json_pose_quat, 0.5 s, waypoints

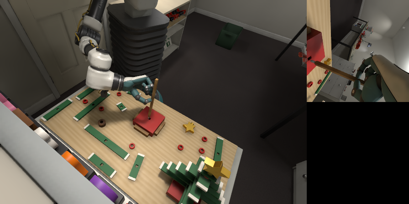R 588 -295 188, 87 35 -34, -37 93 0, 0, tips 18 35 106, 20 54 108, 7 45 63, -10 43 56, -22 42 51. Base. Camera 876 -555 637, -48 43 -77, 56 82 11
{"arm": {"position": [0.588, -0.295, 0.188], "rotation": [0.563, -0.156, 0.804, 0.107], "gripper": 0.000, "thumb": [0.018, 0.035, 0.106], "index": [0.020, 0.054, 0.108], "middle": [0.007, 0.045, 0.063], "ring": [-0.010, 0.043, 0.056], "little": [-0.022, 0.042, 0.051]}, "base": [0.000, 0.000, 0.000]}

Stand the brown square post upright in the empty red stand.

{"arm": {"position": [0.586, -0.293, 0.170], "rotation": [0.545, -0.158, 0.818, 0.095], "thumb": [0.021, 0.045, 0.102], "index": [0.021, 0.045, 0.101], "ring": [-0.010, 0.043, 0.055], "little": [-0.021, 0.042, 0.051]}}
